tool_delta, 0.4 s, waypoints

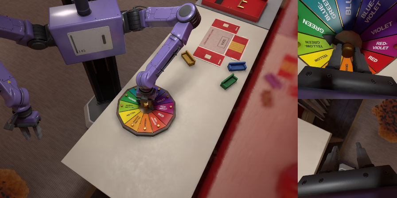R -513 875 368, 2 92 -39, -100 0 -5, 41. L -11 958 591, 0 100 0, 98 0 -20, 29. Base. Camera 1029, 0 84 54, 100 0 0

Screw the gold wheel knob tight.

R500500500 L501500500500500488515 B500500500
